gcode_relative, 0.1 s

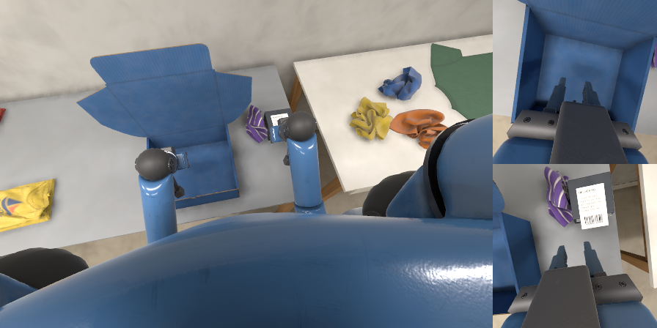R 438 -202 973, 44 0 -90, -1 -100 0, 35. L 408 157 974, 44 0 -90, 0 -100 0, 35. Base. Camera 88 -13 1594, 39 -8 -92, -20 -98 0

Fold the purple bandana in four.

M100 (base) 0.8 -12.3 0.0
